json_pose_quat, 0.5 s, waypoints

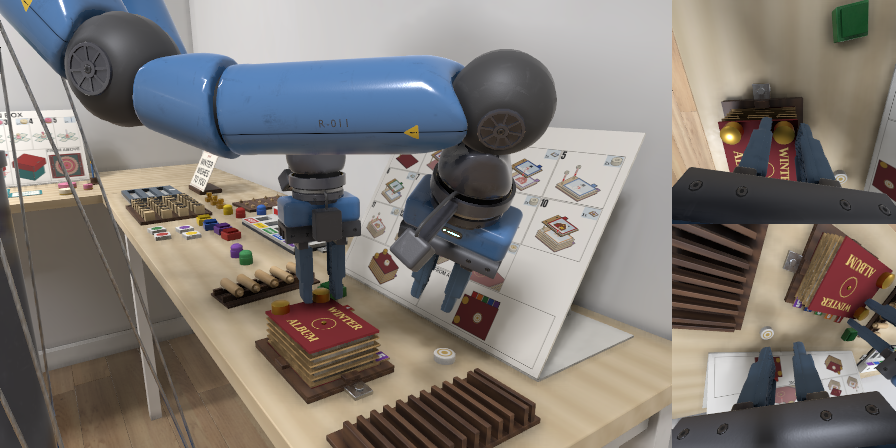R 605 -226 113, -11 49 -86, -88 35 32, 24. L 472 -121 69, 0 0 -100, 93 36 0, 29. Base. Camera 532 -716 317, -6 96 -26, 100 6 -2
{"right": {"position": [0.605, -0.226, 0.113], "rotation": [0.086, -0.513, 0.817, 0.248], "gripper": 0.024}, "left": {"position": [0.472, -0.121, 0.069], "rotation": [0.000, 0.564, 0.826, 0.001], "gripper": 0.029}, "base": [0.000, 0.000, 0.000]}

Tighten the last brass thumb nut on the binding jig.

{"left": {"position": [0.472, -0.121, 0.068], "rotation": [0.000, 0.045, 0.999, 0.002]}}
